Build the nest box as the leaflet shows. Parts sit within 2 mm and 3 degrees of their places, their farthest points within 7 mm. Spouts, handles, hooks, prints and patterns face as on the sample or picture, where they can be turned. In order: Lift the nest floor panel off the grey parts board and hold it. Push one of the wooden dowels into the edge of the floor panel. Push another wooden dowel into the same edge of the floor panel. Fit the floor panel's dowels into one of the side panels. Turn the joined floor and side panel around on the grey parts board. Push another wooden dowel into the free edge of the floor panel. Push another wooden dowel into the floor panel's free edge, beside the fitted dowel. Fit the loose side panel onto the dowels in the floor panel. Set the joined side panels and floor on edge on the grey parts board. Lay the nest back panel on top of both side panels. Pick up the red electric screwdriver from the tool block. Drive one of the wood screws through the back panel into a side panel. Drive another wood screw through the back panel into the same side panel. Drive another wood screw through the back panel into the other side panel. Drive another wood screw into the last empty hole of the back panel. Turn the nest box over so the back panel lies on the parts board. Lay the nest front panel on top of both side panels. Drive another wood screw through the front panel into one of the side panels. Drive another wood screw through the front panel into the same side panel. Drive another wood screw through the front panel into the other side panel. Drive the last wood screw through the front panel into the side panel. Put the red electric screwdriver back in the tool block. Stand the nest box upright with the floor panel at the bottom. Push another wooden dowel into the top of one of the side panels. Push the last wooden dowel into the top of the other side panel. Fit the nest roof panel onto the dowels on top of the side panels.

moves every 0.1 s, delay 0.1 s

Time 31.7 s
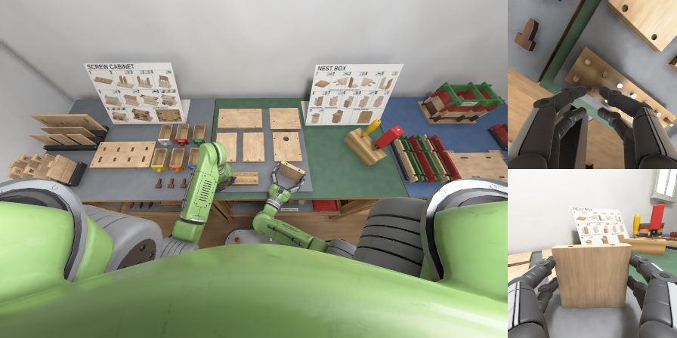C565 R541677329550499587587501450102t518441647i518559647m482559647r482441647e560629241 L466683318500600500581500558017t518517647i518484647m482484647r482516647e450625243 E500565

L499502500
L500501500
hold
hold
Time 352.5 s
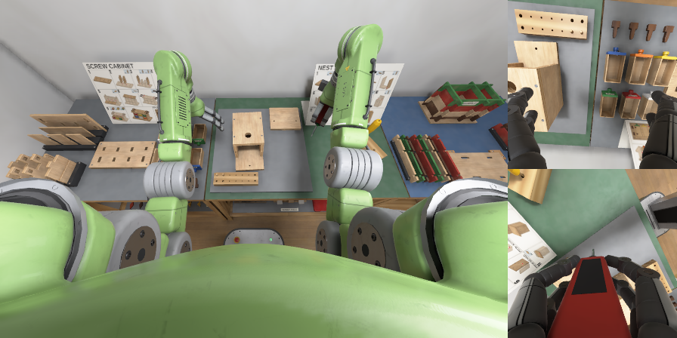C565 R567627364500600501443501418033t520475646i518525645m482527646r482477645e556590291 L448640362500600500400500493126t518590637i518410636m482410637r482590636e450600288 E500565

R552505497500511499500 L549508509
R552504496500511499500 L549507508
R551505496500511499500 L549508508
R551505496500512500500e524499508 L548508509e511503509
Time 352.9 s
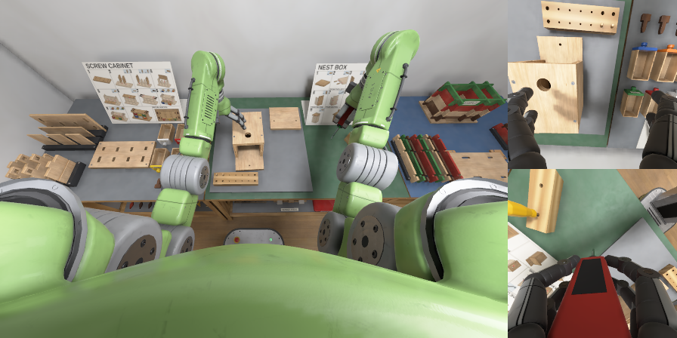C565 R590630363501600500430501428033t520475646i518525645m482527646r482477645e566591293 L470644366499600500400499494126t518590637i518410636m482410637r482590636e458601292 E500565

R551505497500512500500 L543509508
R551505497501511499500 L536510506
R550505496501511499500 L525512504
R550504496500511499500 L513512502
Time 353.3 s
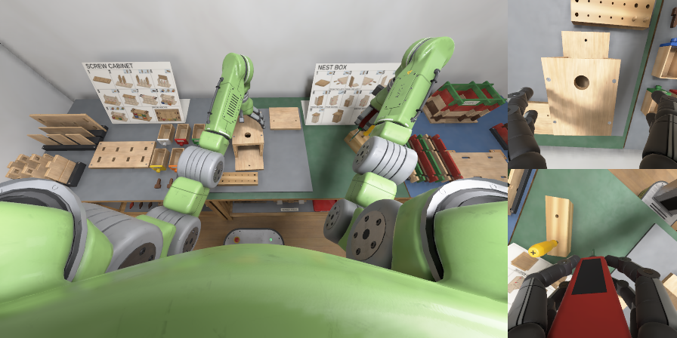C565 R613633362500600500419500442033t520475646i518525645m482527646r482477645e577590297 L489648370499600500400499494126t518590637i518410636m482410637r482590636e466602298 E500565

R550503497500511499500 L504509500
R548504497501511499500 L500505499
R542505497501510499500 L498502498
R534507497501508499500 L498500498
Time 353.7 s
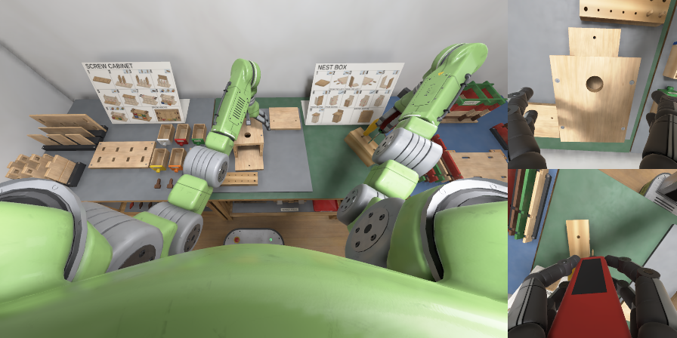C565 R636636361500600499410499456033t520475646i518525645m482527646r482477645e590588301 L493652371500600500400500494126t518590637i518410636m482410637r482590636e468604299 E500565

R521508498501505499500
R510508499501503499500
R502506499
R499503499
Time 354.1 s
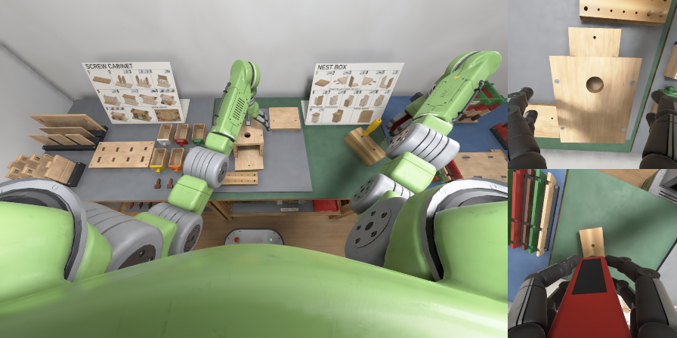C565 R647641361500600500407500464033t520475646i518525645m482527646r482477645e596587303 L492653371500600500400500494126t518590637i518410636m482410637r482590636e467604299 E500565

hold
hold
R498498498
hold
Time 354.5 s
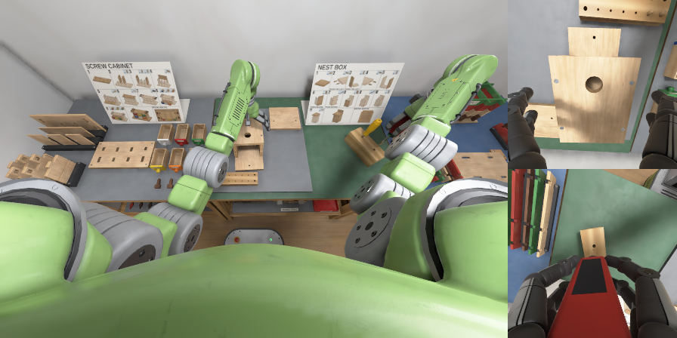C565 R647642361500600500406500465033t520475646i518525645m482527646r482477645e597588302 L493653371500600500400500494126t518590637i518410636m482410637r482590636e468604299 E500565

hold
hold
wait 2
R497497498 L497499498
R496496498
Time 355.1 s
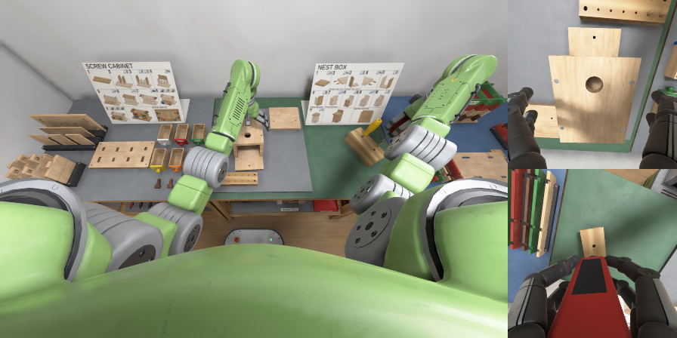C565 R647642361500600500406500465033t520475646i518525645m482527646r482477645e596588302 L492653371500600500400500494126t518590637i518410636m482410637r482590636e468604299 E500565

L497499498
hold
hold
R498498498 L499500499
R498499498
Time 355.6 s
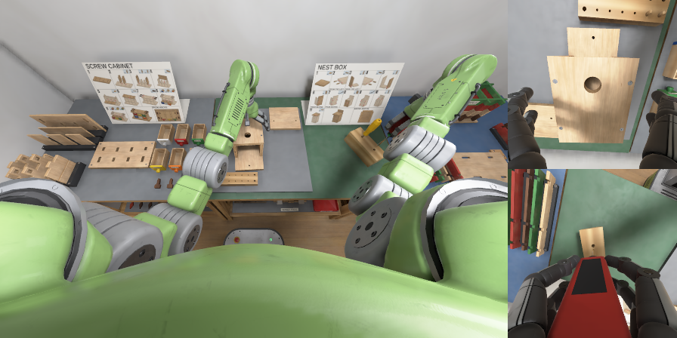C565 R647642361500600500406500465033t520475646i518525645m482527646r482477645e596589302 L492653371500600500400500494126t518590637i518410636m482410637r482590636e467604298 E500565

R498501497
R498504496500499499500
R499507495
R499508495500499499500
